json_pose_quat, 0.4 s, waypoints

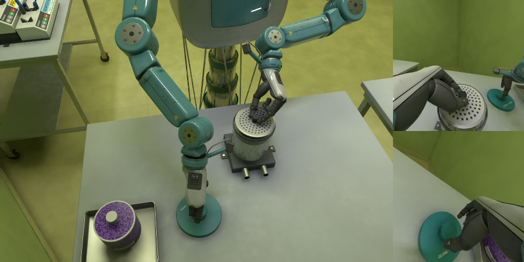R 617 -302 67, 0 0 -100, 91 -42 0, 40, tips 16 9 124, 15 84 125, 6 44 74. L 463 -76 184, 31 -63 -71, -92 -38 -7, 5, tips 17 -32 124, 16 -59 125, 7 -45 63. Base. Camera 915 -379 810, -58 16 -80, 29 96 -3
{"right": {"position": [0.617, -0.302, 0.067], "rotation": [0.001, -0.843, -0.538, -0.002], "gripper": 0.040, "thumb": [0.016, 0.009, 0.124], "index": [0.015, 0.084, 0.125], "middle": [0.006, 0.044, 0.074]}, "left": {"position": [0.463, -0.076, 0.184], "rotation": [0.183, 0.761, -0.526, 0.333], "gripper": 0.005, "thumb": [0.017, -0.032, 0.124], "index": [0.016, -0.059, 0.125], "middle": [0.007, -0.045, 0.063]}, "base": [0.000, 0.000, 0.000]}

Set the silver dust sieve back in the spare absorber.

{"right": {"position": [0.616, -0.302, 0.040]}, "left": {"position": [0.461, -0.078, 0.172], "gripper": 0.000, "thumb": [0.018, -0.066, 0.109], "index": [0.023, -0.025, 0.107], "middle": [0.006, -0.045, 0.063]}}
